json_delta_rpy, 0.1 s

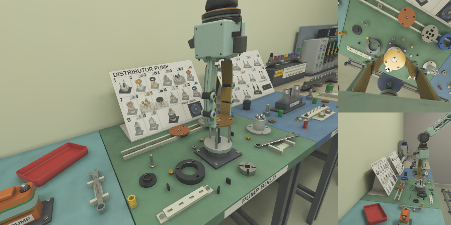R 632 -410 146, 0 0 -100, -55 -83 0, 84. Base. Camera 695 54 344, 17 -91 -37, -99 -15 -9

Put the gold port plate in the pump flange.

{"arm": {"position": {"x": -0.1, "y": 0.0, "z": -12.0}, "grip": 0.45}}
